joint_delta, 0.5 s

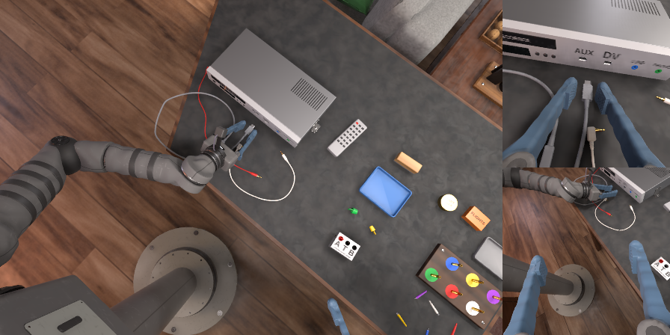R joints 15 58 23 134 -105 117 -51, 353 -258 334, 22 72 -66, 92 -38 -11, 124. L joints 38 31 -66 103 16 -80 -85, 641 128 20, 84 1 -54, 1 -100 0, 29. Camera 427 -65 947, 14 11 -98, 65 -76 1

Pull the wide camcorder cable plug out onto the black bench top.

R501500499500500500500500 L521536501568556505454501
